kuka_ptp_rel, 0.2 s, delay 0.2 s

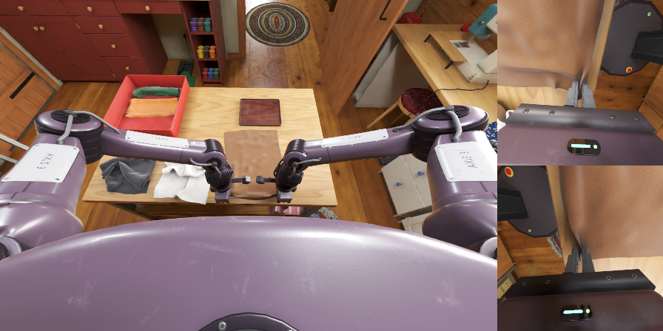R joints 73 33 -119 104 -56 -23 68, 329 -126 14, 2 0 -100, 100 1 2, 7. L joints 70 28 -114 102 -59 -24 71, 329 92 14, 2 0 -100, -100 0 -2, 7. Torso joints 825. Base. Head 0 63. Camera 94 0 719, 47 0 -89, 0 -100 0

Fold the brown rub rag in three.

R: PTP_REL {A1 0.02, A2 -0.02, A3 0.03, A4 -0.10, A5 0.00, A6 0.08, A7 -0.07}
R: GRIP(1.3)
L: PTP_REL {A1 0.04, A2 -0.04, A3 0.07, A4 -0.23, A5 -0.02, A6 0.17, A7 -0.17}
L: GRIP(4.1)
